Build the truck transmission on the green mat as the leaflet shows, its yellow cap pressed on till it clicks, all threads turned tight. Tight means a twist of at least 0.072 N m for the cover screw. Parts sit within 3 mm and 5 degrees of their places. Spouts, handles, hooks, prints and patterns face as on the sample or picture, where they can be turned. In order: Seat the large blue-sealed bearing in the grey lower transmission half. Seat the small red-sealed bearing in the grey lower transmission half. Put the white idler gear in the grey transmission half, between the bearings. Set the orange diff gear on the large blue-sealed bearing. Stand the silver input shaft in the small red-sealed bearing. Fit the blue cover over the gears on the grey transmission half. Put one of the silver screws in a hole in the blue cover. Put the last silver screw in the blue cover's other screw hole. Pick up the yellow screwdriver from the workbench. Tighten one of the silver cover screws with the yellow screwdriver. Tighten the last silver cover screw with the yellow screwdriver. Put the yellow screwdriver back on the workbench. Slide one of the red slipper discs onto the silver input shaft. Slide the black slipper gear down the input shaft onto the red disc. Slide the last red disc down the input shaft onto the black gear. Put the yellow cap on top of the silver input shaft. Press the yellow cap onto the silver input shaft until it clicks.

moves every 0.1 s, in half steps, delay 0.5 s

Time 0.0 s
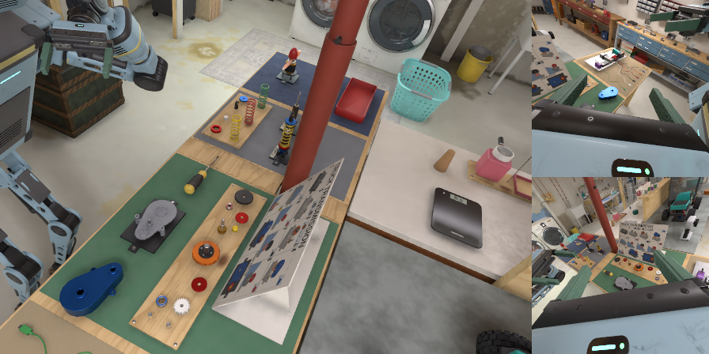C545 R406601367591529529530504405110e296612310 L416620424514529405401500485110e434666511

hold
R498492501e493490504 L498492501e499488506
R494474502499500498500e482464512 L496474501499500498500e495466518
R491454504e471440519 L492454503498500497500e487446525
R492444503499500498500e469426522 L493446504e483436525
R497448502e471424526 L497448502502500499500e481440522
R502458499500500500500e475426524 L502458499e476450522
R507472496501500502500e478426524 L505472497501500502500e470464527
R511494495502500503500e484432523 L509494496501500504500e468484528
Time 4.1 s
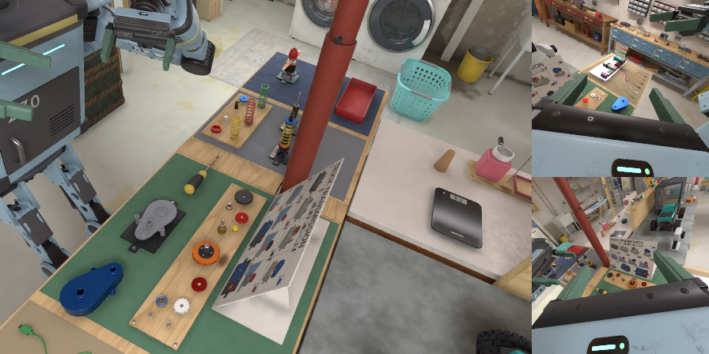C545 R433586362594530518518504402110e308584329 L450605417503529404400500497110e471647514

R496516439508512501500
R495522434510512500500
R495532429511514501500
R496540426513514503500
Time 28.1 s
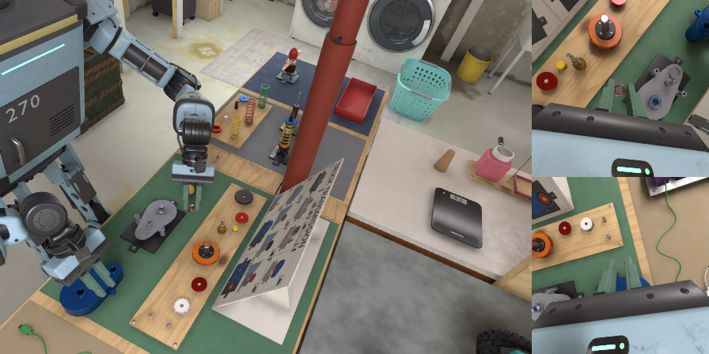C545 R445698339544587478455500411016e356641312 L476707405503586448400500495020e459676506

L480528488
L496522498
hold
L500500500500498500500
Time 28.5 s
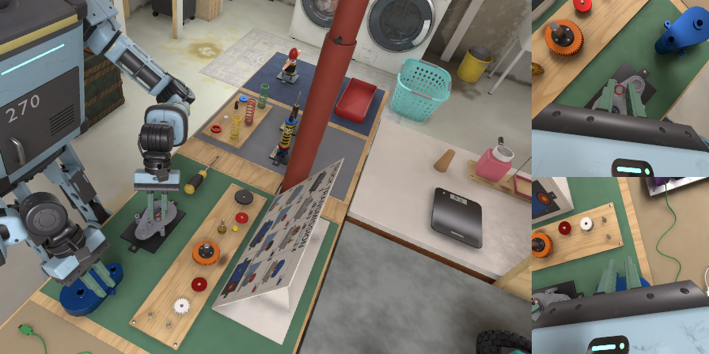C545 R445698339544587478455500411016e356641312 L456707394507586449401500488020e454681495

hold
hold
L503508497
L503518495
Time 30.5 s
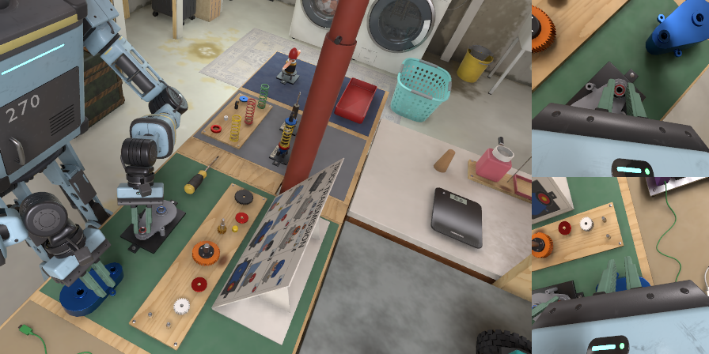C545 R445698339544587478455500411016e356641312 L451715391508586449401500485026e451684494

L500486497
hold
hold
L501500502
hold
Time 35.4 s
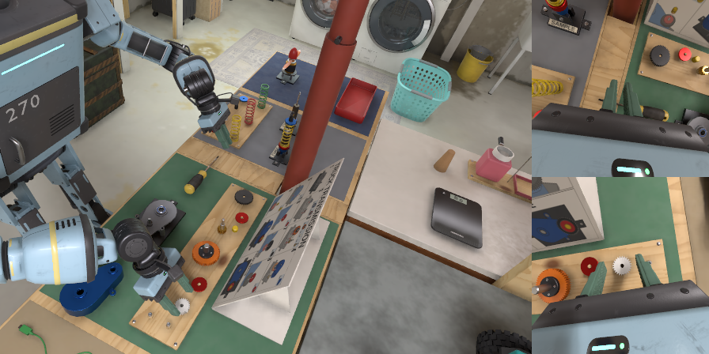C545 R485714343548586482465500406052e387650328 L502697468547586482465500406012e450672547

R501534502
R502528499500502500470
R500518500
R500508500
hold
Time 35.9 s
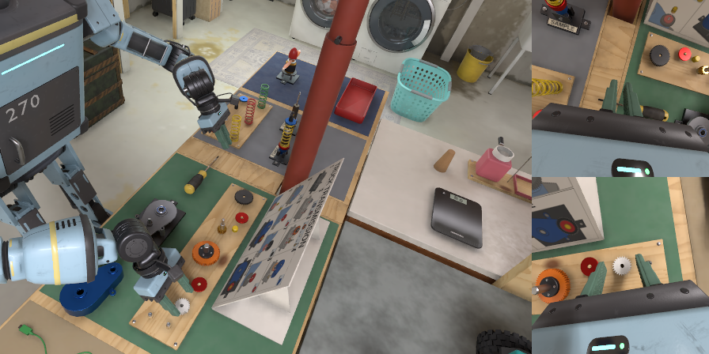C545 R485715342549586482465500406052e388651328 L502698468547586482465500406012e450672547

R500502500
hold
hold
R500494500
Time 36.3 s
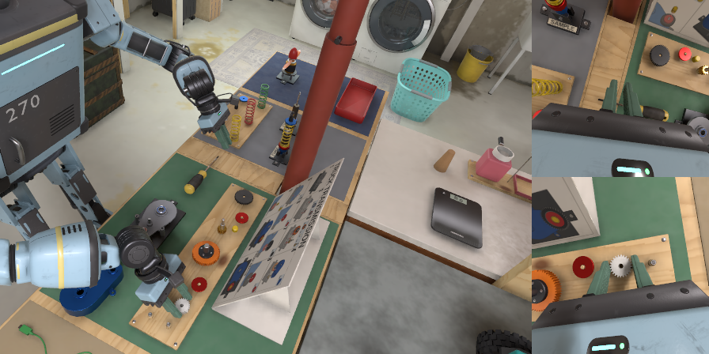C545 R485721343548586481464500407034e388654330 L502698468547586482465500406012e450672547

R498484504
R488468523500496500500
R473458549501494502500
R459464570501492502500e490482488
R454474585500492500500e494488492
R452478589500490500500
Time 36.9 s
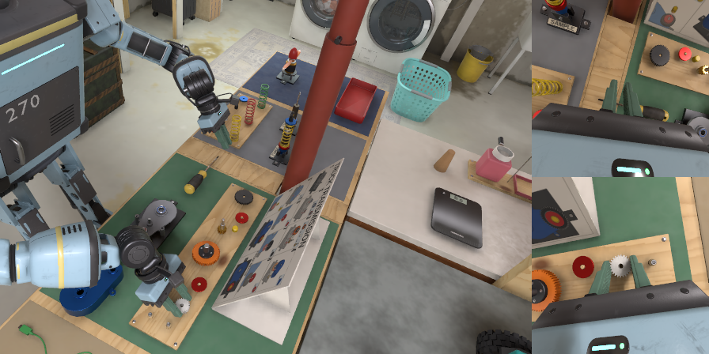C545 R485721343548586481464500407034e388653329 L502698468547587482465500406012e450672547

R450480591500490500500
R450478591500490500500
R450480591501490502500
R452480589500492503500e521498516
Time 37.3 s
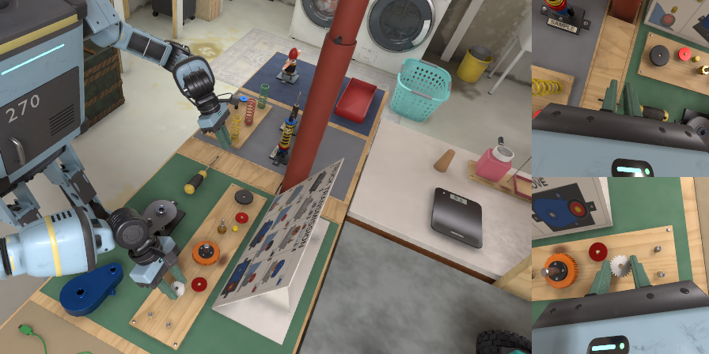C545 R480713353549586484468500405034e386650327 L502697468547586482465500406012e450672547

R453480591498492501500e528498521
R455486587500490500500e528504524
R459496576500492500500
R474512547500494500500
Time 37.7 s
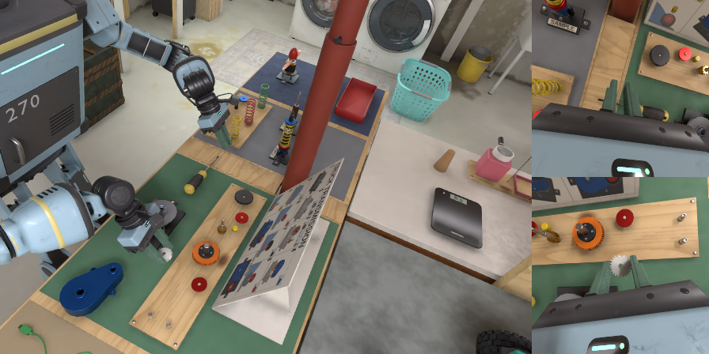C545 R468707375550586488476500403034e387651328 L502698468547586482465500406012e450672547

R490526519 L500498500
R498520504
R502506499
hold
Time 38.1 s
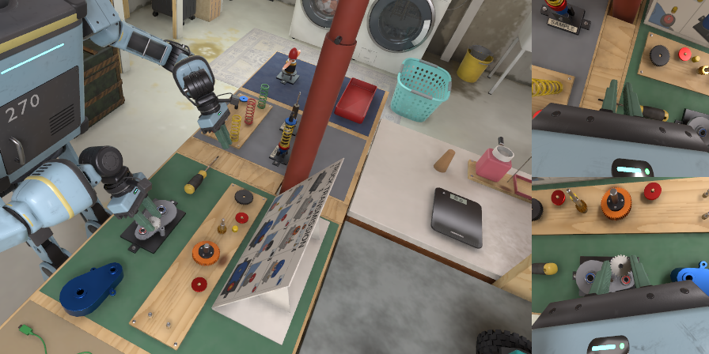C545 R458704395550586491483500401034e393651333 L502698468547587482465500406012e450672547

hold
R499508498
R497514500
R497514500
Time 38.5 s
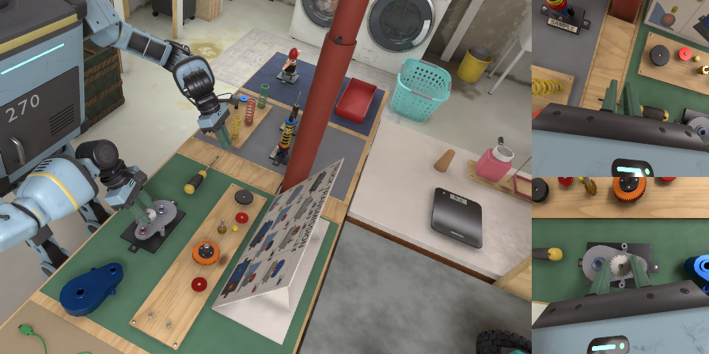C545 R455707399551586492485500401034e393654334 L502698468547586482465500406012e450672547

R500510500
R502512499
R501516502
R500520500
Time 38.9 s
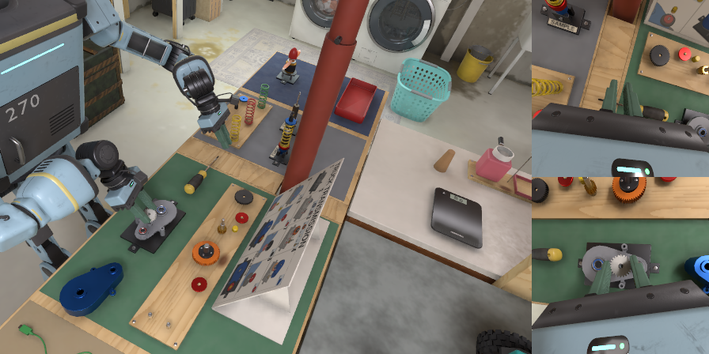C545 R455708399551586492485500401034e393654334 L502697468547586482465500406012e450671547

R500518500
R500510500
hold
hold
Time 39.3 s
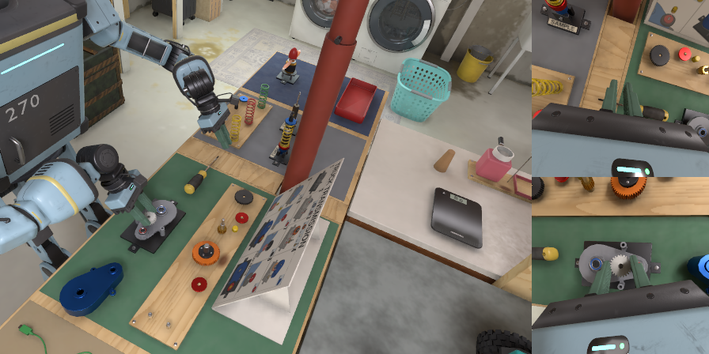C545 R455711399551586492485500401034e392656334 L502697468547586482465500406012e450671547

R500502500500500500512
hold
hold
hold
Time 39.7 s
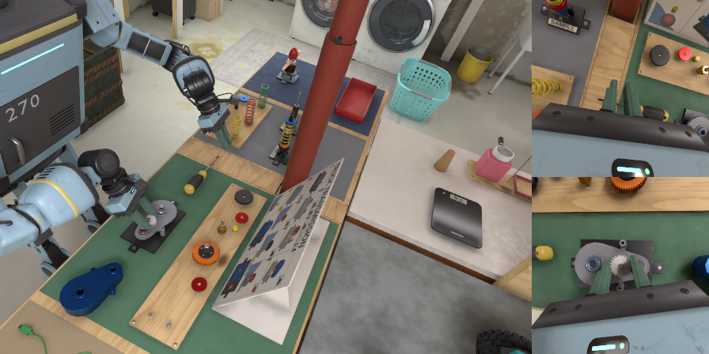C545 R455714399551586492485500401034e392658335 L502697468547586482465500406012e450672547

R500492500
R500480500
R511470494500500500486
R531462484500498500500e509468492
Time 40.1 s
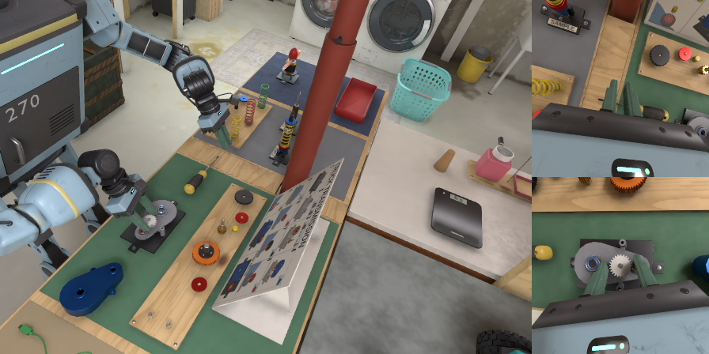C545 R455714399551586492485500401046e392658335 L502698468547586482465500406012e450672547

R552466475500496500500e511466494
R570474468500494500500e512472498
R580482465500492500500e513478503
R583484462500492497500e514482507
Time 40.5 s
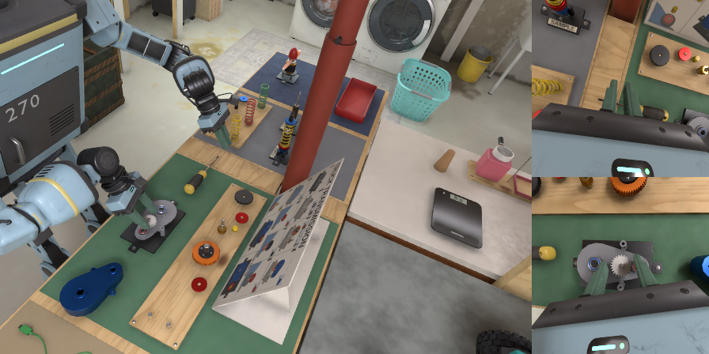C545 R456710398551586492485500401040e392656335 L502697468547586482465500406012e450672547

R583484462500494497500e516484510
R581486464499494498500e520484515
R577492465499494498500
R570498468500494497500
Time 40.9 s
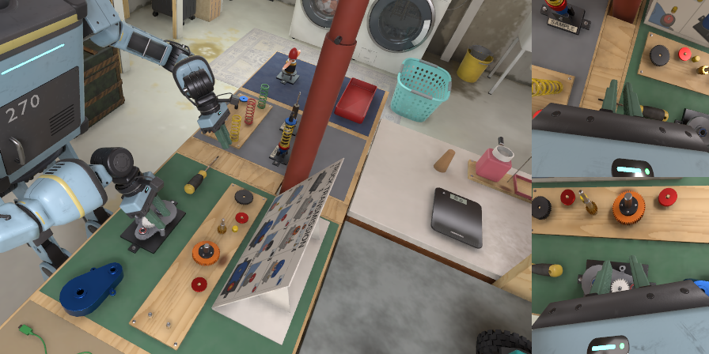C545 R470705392551586494489500401032e395649334 L502698468547586482465500406012e450672547

R549510478502496499500
R522522489
R506522498
R500512500
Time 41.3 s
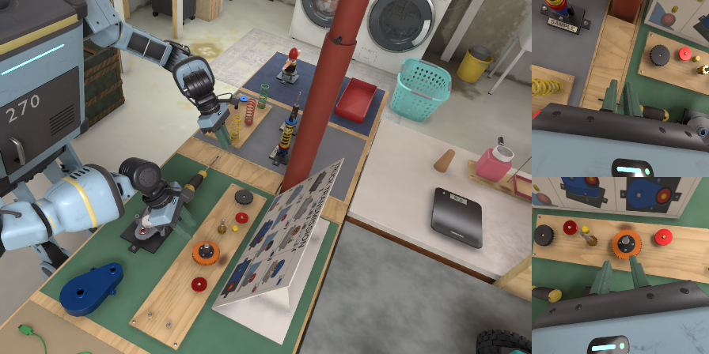C545 R488702383552585497494500400032e400646338 L502697468547586482465500406012e450672547

hold
hold
hold
R500510500
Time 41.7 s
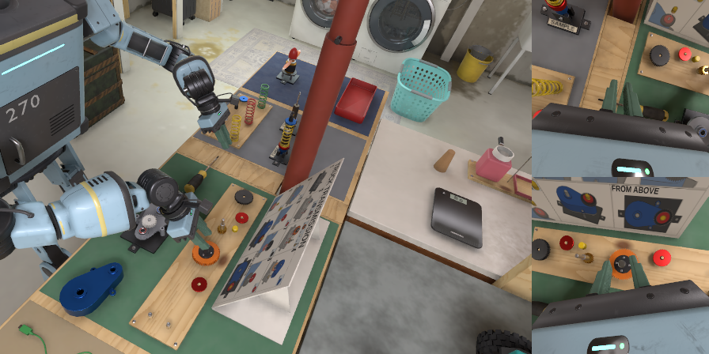C545 R495706380553585498496500400032e402648340 L502698468547586482465500406012e450672547

R501520502
R501526502499498498500
R503528500
R500528500
R501522502500500500468
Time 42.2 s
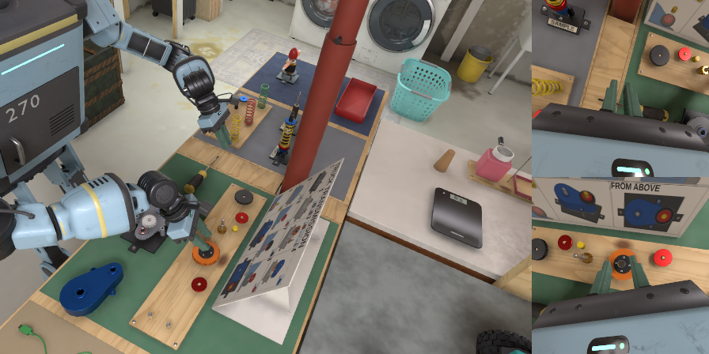C545 R495706380553585498496500400032e401648340 L502698468547586482465500406012e450672547

R503512500
R500506500
hold
hold
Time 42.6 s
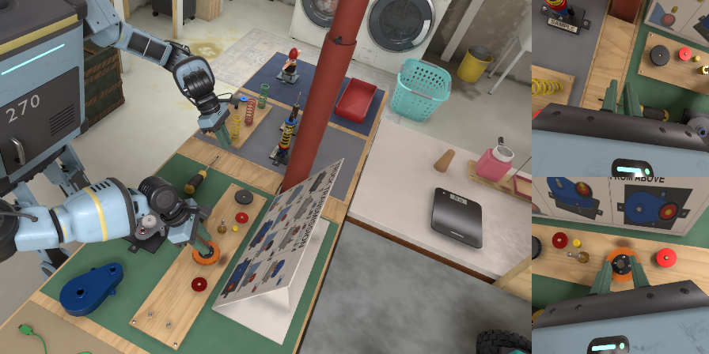C545 R495712380553585498497500400032e401652342 L502698468547586482465500406012e450672547

hold
hold
hold
R500484500
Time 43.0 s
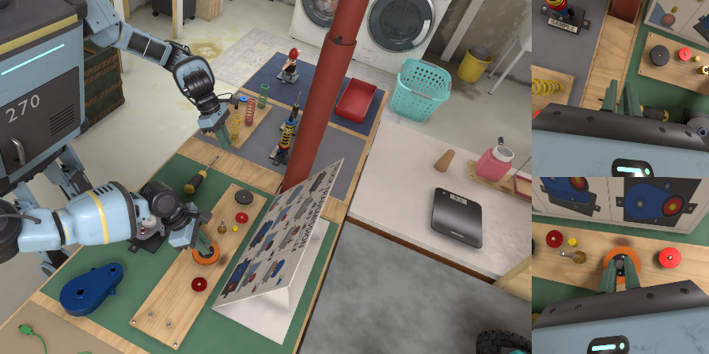C545 R495714380553584498497500400014e401652342 L502697468547586482465500406012e450672547

R495468504
R480456517
R462458532e494476484
R446468548
R434480558
R426488561
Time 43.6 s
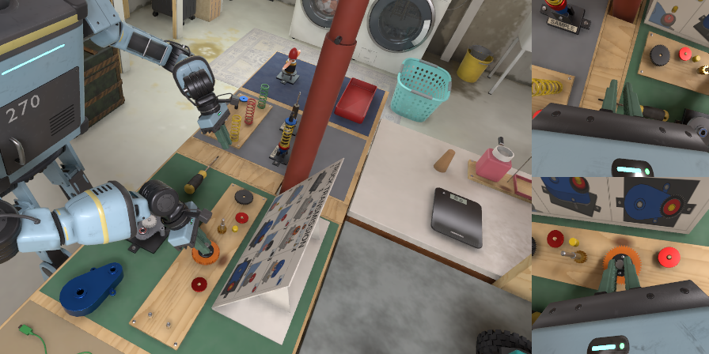C545 R495711381553585498497500400014e401651341 L502698468547587482465500406012e450672547

R427488563
R427488563
R429490562e508502509
R435496556
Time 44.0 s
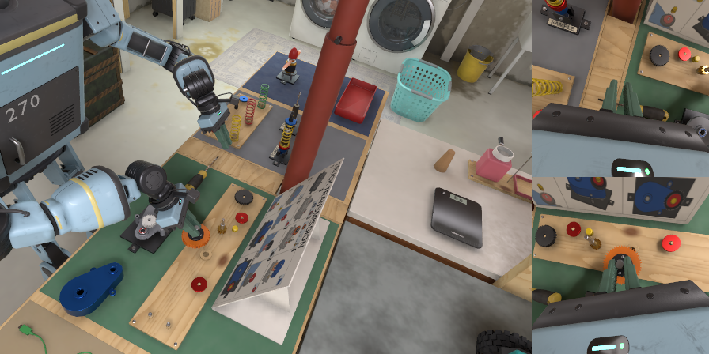C545 R486704389554584498497500400014e400648339 L502697468547586482465500406012e450672547

R444504549
R467518530
R489526512
R498518501
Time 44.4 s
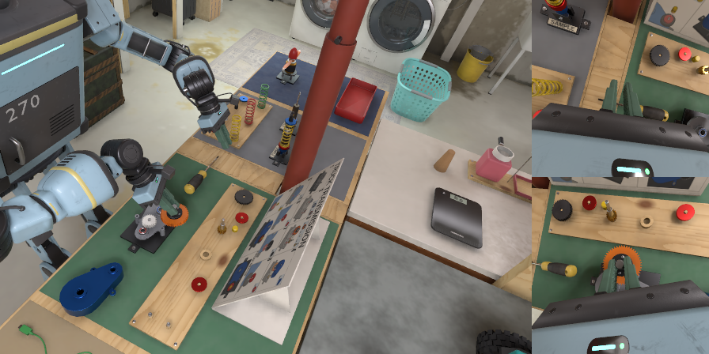C545 R468701404553585498497500400014e400650339 L502698468547586482465500406012e450672547

hold
R500500500
hold
hold
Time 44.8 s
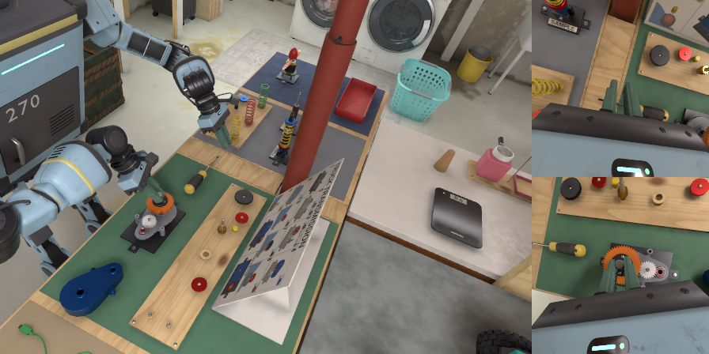C545 R460704411553585498497500400014e401653341 L502698468547586482465500406012e450672547

R502504499
R502510499
R500512500
R500510500
R500512500
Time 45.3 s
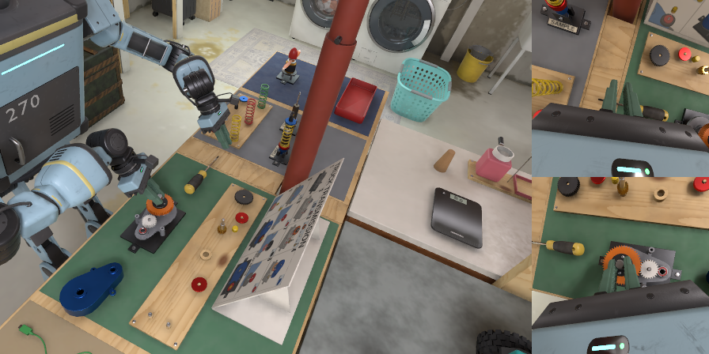C545 R460705411553585498497500400014e400654341 L502697468547586482465500406012e450672547

R500512500
R500510500
hold
hold
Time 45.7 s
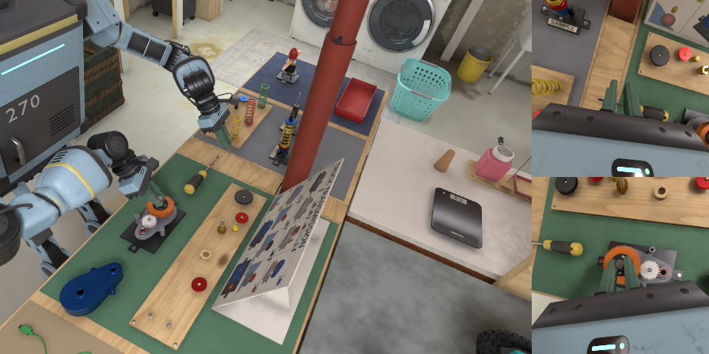C545 R460707411553585498497500400014e400655342 L502698468547586482465500406012e450672547

R500500500500500500512
hold
hold
hold
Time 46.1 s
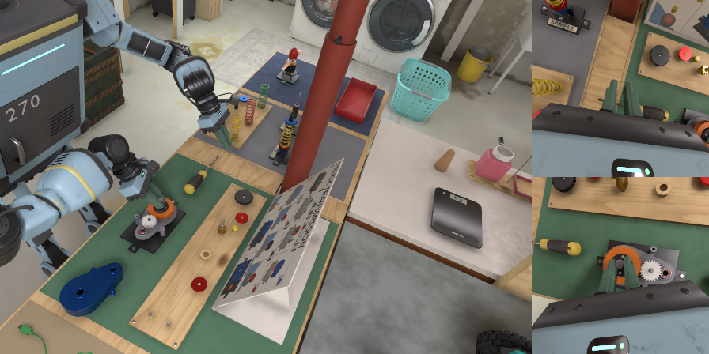C545 R460709411553585498497500400014e400656342 L502698468547586482465500406012e450672547

R500496500
R500474500
R503452500500500500504e509468495
R522452495500498500500
R548462489
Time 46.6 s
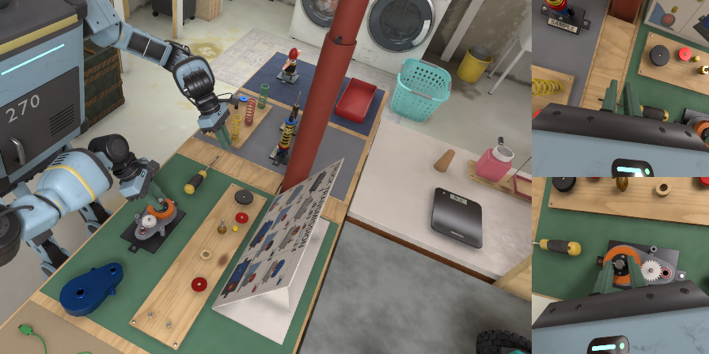C545 R460709411553585498497500400026e400656342 L502698468547586482465500406012e450672547

R572480484498496501500
R588492481498494501500
R591498479500494500500
R591498479502494499500
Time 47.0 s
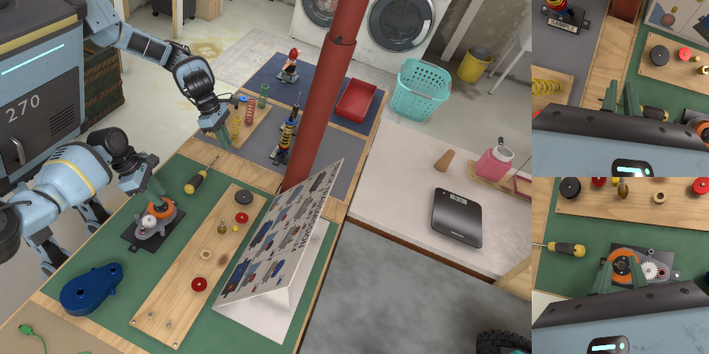C545 R462701411553585499497500400030e401651341 L502697468547586482465500406012e450672547

R591498479502494499500
R590500480500494500500
R581506482
R568514485499496498500
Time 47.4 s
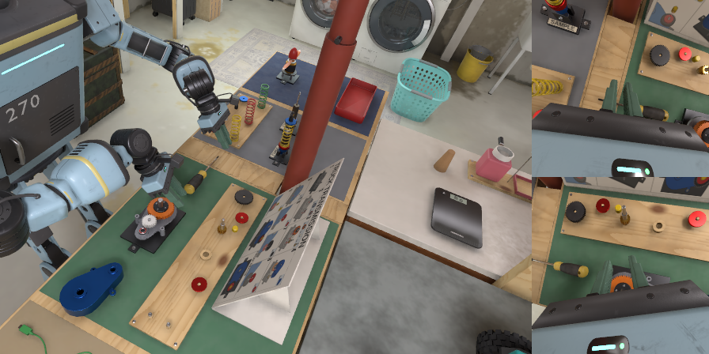C545 R480699407553585500501499400030e405648345 L502698468547587482465500406012e450672547

R542522491e513502525
R516526497e505506512
R502518499
hold
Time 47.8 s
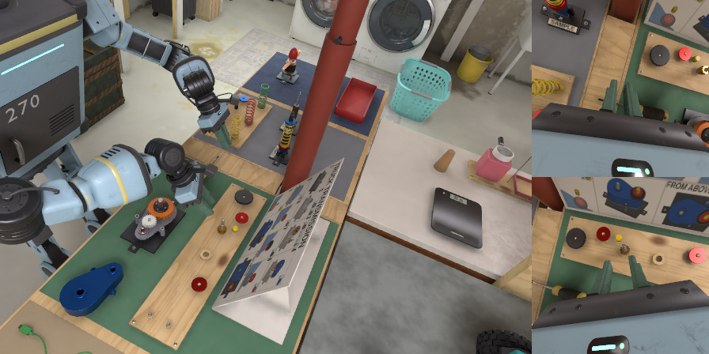C545 R499699402552585502504500400030e411646353 L502698468547586482465500406012e450672547

hold
hold
hold
R501512502
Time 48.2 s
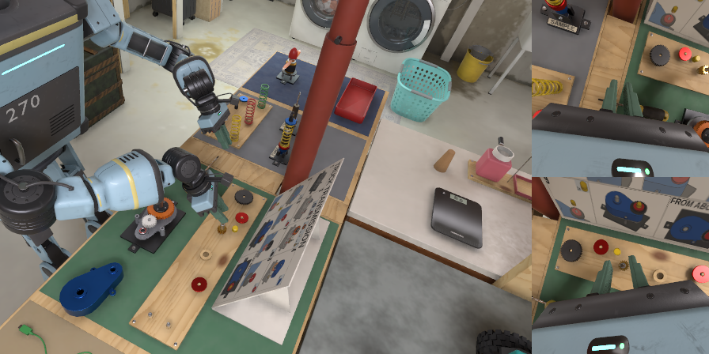C545 R505704401553585502506499400030e412648357 L502698468547586482465500406012e450672547

R503526500
R501534502503500500500
R501536502
R503534500
R501530502500498500470
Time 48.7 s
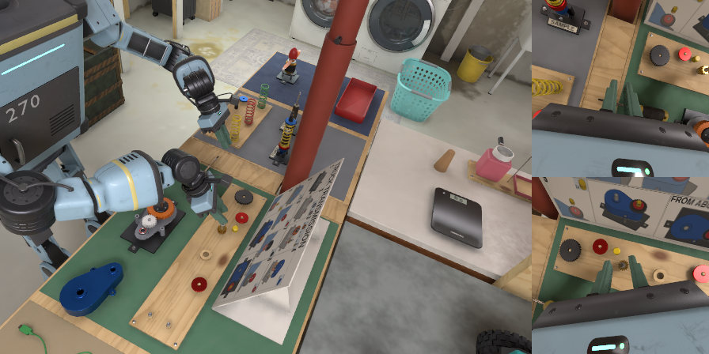C545 R505705401553585502506499400030e412648357 L502697468547586482465500406012e450672547

R500516500
R500506500500500500500
hold
hold
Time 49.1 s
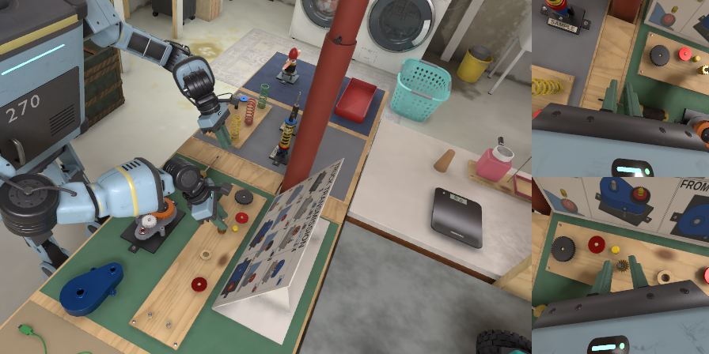C545 R505713401553585503506500400030e412652359 L502698468547586482465500406012e450672547

hold
hold
R500484500
R494468499
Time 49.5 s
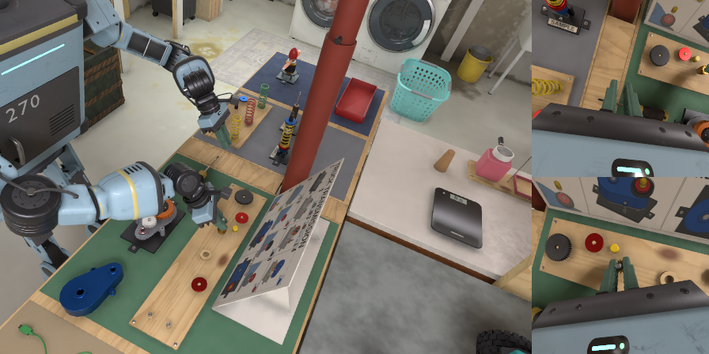C545 R505715401553585504506500400011e412653359 L502697468547586482465500406012e450672547

R472456495
R441458489
R418468485
R402480482
R395488483e447494430
R394490482e445492437
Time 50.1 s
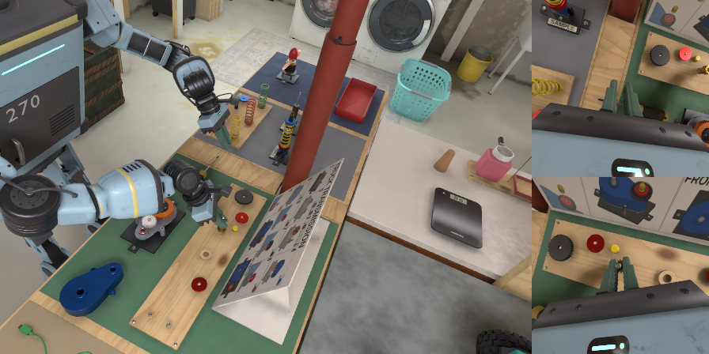C545 R504711401553585504506500400011e411651355 L502698468547586482465500406012e450672547

R395488483e443494441
R395490483e442498446
R401498484e443502454
R412504485e448502463
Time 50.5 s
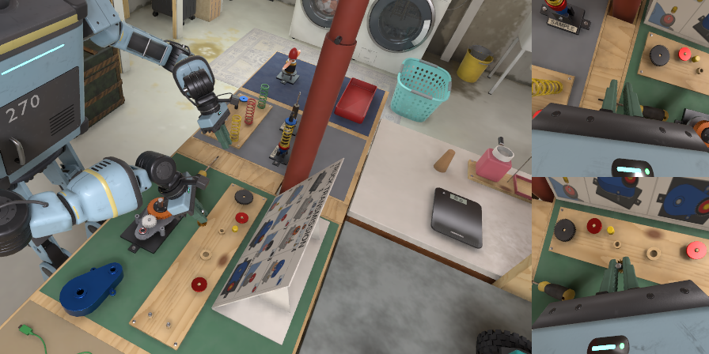C545 R488704398553585504506500400011e403649343 L502698468547586482465500406012e450672547

R444518492
R476528496
R496520498
R500508500
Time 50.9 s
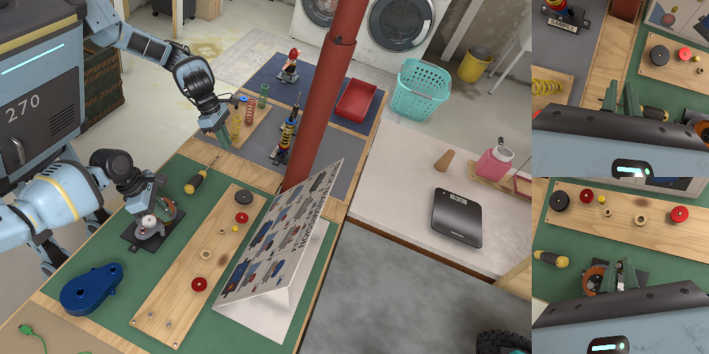C545 R462701394553585504506500400011e388648328 L502698468547587482465500406012e450672547

hold
hold
R500504500
R500510500
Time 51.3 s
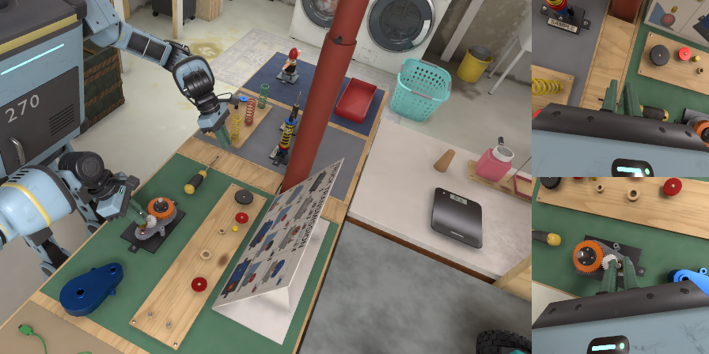C545 R452705392553585504506500400011e383651325 L502698468547586482465500406012e450672547

R500512500
R500510500
R500512500
R500514500
